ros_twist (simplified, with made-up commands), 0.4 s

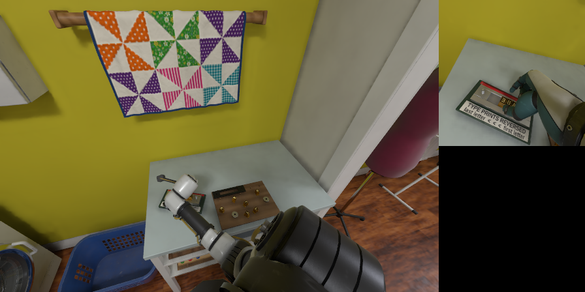R 513 -337 85, 24 16 -96, 54 -84 0, 20, tips 16 22 125, 16 71 126, 7 43 66, -10 41 60, -22 40 54. Base. Head -50 39. Camera 48 -68 771, 51 -59 -63, -76 -65 0

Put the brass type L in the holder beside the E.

twist: {linear: {x: -0.119, y: -0.083, z: 0.023}, angular: {x: 0.01, y: -0.02, z: 1.04}}
gripper: {position: 0.020}
thumb: {thumb_x: 0.000, thumb_y: 0.000, thumb_z: 0.000}
index: {index_x: 0.001, index_y: -0.002, index_z: 0.000}
middle: {middle_x: 0.000, middle_y: -0.001, middle_z: 0.008}
ring: {ring_x: 0.000, ring_y: -0.004, ring_z: 0.013}
little: {little_x: 0.002, little_y: -0.002, little_z: 0.007}
cmd_vel: {linear: {x: 0.000, y: 0.000}, angular: {z: 0.000}}
head: {pan: 0.00, tilt: 0.00}
